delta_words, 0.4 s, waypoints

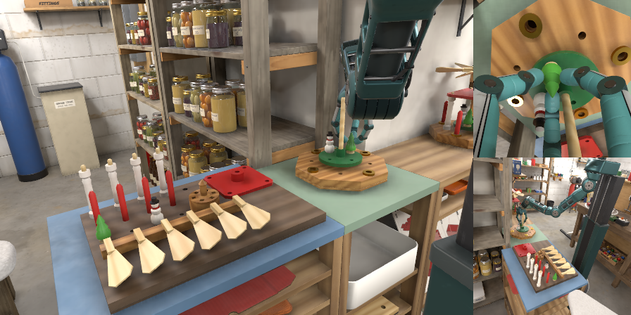R 306 315 908, -4 100 -2, -47 -4 -88, 23, tips 0 -20 152, 17 10 152, -17 10 152. Base. Camera 1213, -2 36 93, 100 6 0

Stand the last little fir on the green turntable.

R up 13 open 4t500499500i502501500m498501500 B500500500
